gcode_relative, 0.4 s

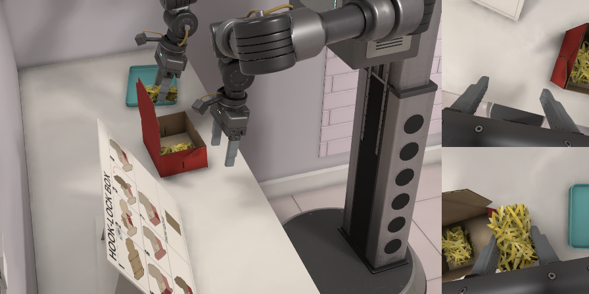R 512 -159 118, 34 -2 -94, -6 -100 0, 46. L 445 151 112, 18 0 -98, 1 -100 0, 80. Base. Camera 847 1317 991, -26 -77 -58, -94 34 -3

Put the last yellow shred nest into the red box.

T1 G91 G1 X0.7 Y73.1 Z-13.9 A0.1 B0.1 C-7.4 S45.7
